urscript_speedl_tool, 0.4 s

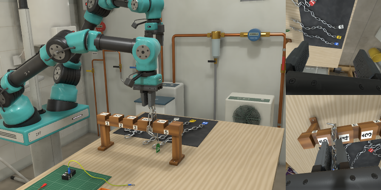R 8 305 1069, 1 100 0, -89 1 47, 14. L 51 134 1491, 0 100 0, 51 0 86, 94. Camera 533, -1 25 97, 100 4 0

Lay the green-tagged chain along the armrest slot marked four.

speedl(in_tool([0.018, -0.001, 0.028, 0.00, 0.00, 0.00]), a=5) # right
rq_move(255) # right
speedl(in_tool([0.000, 0.000, 0.000, 0.00, 0.00, 0.00]), a=5) # left
rq_move(0) # left
